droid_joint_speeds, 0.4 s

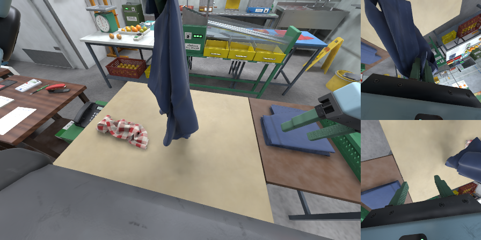R joints 105 61 -53 128 -77 96 -115, 399 -228 303, 17 29 -94, -7 96 28, 68. L joints 137 28 -63 102 80 -113 26, 497 134 506, 62 3 -78, 52 73 44, 7. Torso joints 434. Base. Camera 175 17 540, 63 14 -77, 22 -98 0

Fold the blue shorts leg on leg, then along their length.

[-0.35, -0.07, 0.01, -0.12, -0.12, 0.01, -0.09, 0.39, -0.34, -0.03, 0.01, -0.06, -0.14, 0.03, -0.08, 0.96, 0.090, 0.000, 0.000, 0.000]
